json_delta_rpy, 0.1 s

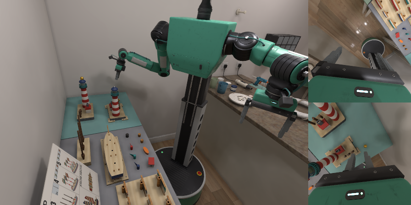R 133 -607 251, 14 -22 -97, -85 -53 0, 28. L 443 421 450, 0 0 -100, 0 -100 0, 110. Base. Camera 1039 357 782, -73 -47 -50, -57 82 7

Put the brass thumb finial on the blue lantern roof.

{"right": {"position": {"x": -0.8, "y": -1.4, "z": -9.7}, "rotation": {"roll": -0.7, "pitch": -0.4, "yaw": -6.0}, "grip": 0.28}}
